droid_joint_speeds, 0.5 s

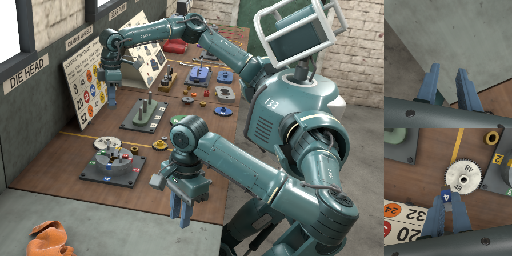R joints 120 27 -125 66 -57 85 17, 570 -226 150, 0 0 -100, -21 98 0, 12. L joints 111 74 -93 109 -79 105 -113, 394 371 151, 1 1 -100, 52 -85 -1, 25. Torso joints 328. Base. Camera 511 1096 760, -15 -87 -47, -99 12 9

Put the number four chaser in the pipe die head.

[0.00, -0.28, 0.02, -0.03, 0.11, -0.06, 1.48, 1.00, 0.00, 0.00, 0.00, 0.00, 0.00, 0.00, 0.00, 0.77, 0.000, 0.000, 0.000, 0.000]
